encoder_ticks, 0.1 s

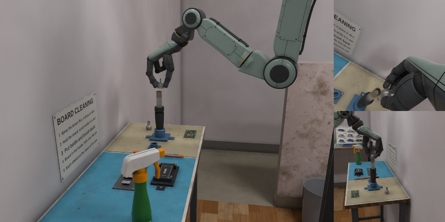R joints -2 0 126 3 -89 -5, 534 49 216, 0 -1 -100, 99 15 0, 17, tips 19 36 149, 31 72 150, 8 72 150, -13 51 69. Torso joints 791. Camera -5 1041 457, 44 -85 -30, -89 -46 -2
2022,2043,3482,2086,1040,1989,17,19,36,149,31,72,150,8,72,150,-13,51,69,791

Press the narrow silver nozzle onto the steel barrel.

2022,2044,3479,2086,1041,1990,2,20,44,147,30,68,149,8,68,149,-13,51,69,791
